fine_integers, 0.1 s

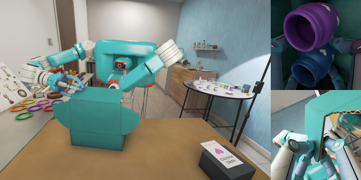R 471 -101 247, -5 97 -24, -91 -14 -39, 0, tips 0 -6 122, 9 0 123, 0 7 123, -10 0 124. L 458 29 26, 45 2 -89, -59 -74 -31, 61, tips 0 36 123, 38 0 123, 0 -38 123, -36 0 123. Base. Camera 919 182 425, -94 -11 -32, -14 99 6
47136,-10074,24734,-16139,9973,8510,1,0,-602,12164,891,0,12264,0,739,12319,-1017,0,12358,45785,2873,2644,-27051,10306,-6272,6052,0,3589,12287,3787,0,12300,0,-3803,12260,-3614,0,12277,0,0,0

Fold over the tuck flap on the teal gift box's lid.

46907,-10172,22998,-17182,7285,6499,0,0,572,11460,-1248,0,10742,0,-1454,10807,1355,0,10679,45878,3034,1866,-26970,10267,-6222,6936,0,4489,12387,3770,0,12291,0,-3821,12256,-4413,0,12377,3,2,-5
